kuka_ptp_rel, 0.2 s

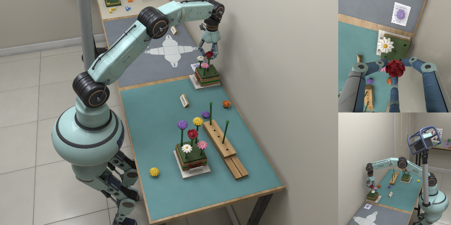R joints -37 45 54 -5 76 39, 510 387 1039, 1 0 -100, 100 0 1, 38, tips 0 -25 146, 24 14 146, -24 13 146. Torso joints 283. Base. Camera 316 -913 1944, -1 69 -72, 100 1 -1

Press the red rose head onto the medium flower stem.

PTP_REL {A1 0.09, A2 0.24, A3 -1.28, A4 0.38, A5 1.43, A6 -0.26}
GRIP(22.7)
